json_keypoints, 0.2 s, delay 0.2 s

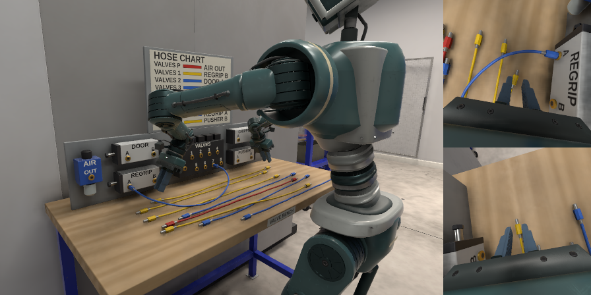R 536 -352 55, -1 -50 -86, -100 1 0, 21. L 535 262 55, 2 50 -87, 100 -3 1, 21. Base. Camera -284 721 397, 72 -66 -21, -68 -73 1
{"right": {"points": [536.7, -291.6, 159.0, 556.3, -352.1, 55.1, 515.5, -351.8, 55.3]}, "left": {"points": [532.3, 202.6, 159.5, 555.0, 261.5, 55.4, 514.3, 262.7, 55.2]}, "base": [0.0, 0.0, 0.000]}

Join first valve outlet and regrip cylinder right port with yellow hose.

{"right": {"points": [536.5, -290.0, 145.7, 557.2, -349.5, 41.6, 516.5, -349.6, 41.5]}, "left": {"points": [525.1, 202.9, 145.8, 553.1, 259.4, 41.7, 512.7, 264.3, 41.5]}}
